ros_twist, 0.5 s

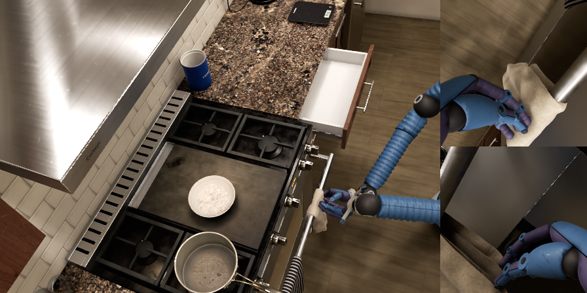R 935 -191 610, 89 42 15, 43 -90 0, 12, tips 15 29 144, 23 56 142, 6 57 142, -10 57 138. L 973 -136 773, 48 -83 -29, 22 -21 95, 0, tips 15 -42 142, 25 -46 143, 6 -49 144, -10 -45 138. Camera 1418 565 2310, -9 -61 -79, -92 36 -17

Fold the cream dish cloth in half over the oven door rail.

right_twist: {linear: {x: 0.000, y: 0.002, z: 0.000}, angular: {x: 0.00, y: 0.00, z: 0.00}}
right_gripper: {position: 0.015}
right_thumb: {thumb_x: 0.000, thumb_y: -0.011, thumb_z: 0.000}
right_index: {index_x: 0.000, index_y: 0.000, index_z: 0.002}
right_middle: {middle_x: 0.000, middle_y: 0.000, middle_z: 0.000}
right_ring: {ring_x: 0.000, ring_y: 0.008, ring_z: 0.000}
left_twist: {linear: {x: 0.002, y: 0.000, z: 0.000}, angular: {x: 0.00, y: 0.00, z: 0.00}}
left_gripper: {position: 0.000}
left_thumb: {thumb_x: 0.003, thumb_y: -0.026, thumb_z: -0.003}
left_index: {index_x: -0.005, index_y: 0.013, index_z: -0.006}
left_middle: {middle_x: 0.000, middle_y: 0.006, middle_z: -0.004}
left_ring: {ring_x: 0.000, ring_y: 0.000, ring_z: 0.000}
